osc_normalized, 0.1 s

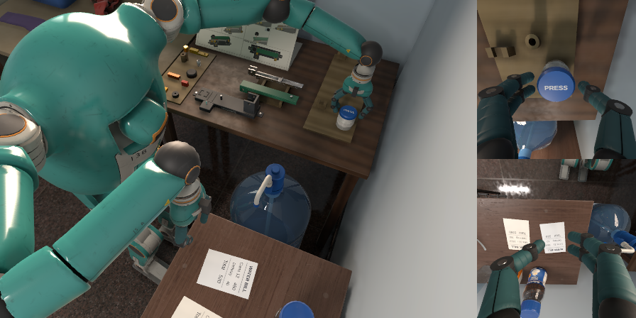R 385 -153 272, 0 0 -100, -16 99 0, 35, tips 0 -27 145, 12 25 147, -12 25 147. L 551 521 76, 1 0 -100, 100 1 1, 68, tips 0 43 146, 12 -42 146, -12 -42 147. Base. Camera 620 -383 963, -28 51 -82, 88 48 0

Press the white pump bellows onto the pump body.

[0.000, 0.000, 0.000, 0.000, 0.000, 0.000, 0.44, 0.000, 0.000, 0.000, 0.000, 0.000, 0.000, 0.000, 0.000, 0.000, 0.000, 0.000, 0.000, 0.000, 0.000, 0.000, 0.07, 0.000, 0.000, 0.000, 0.000, 0.000, 0.000, 0.000, 0.000, 0.000, 0.000, 0.000, 0.000]
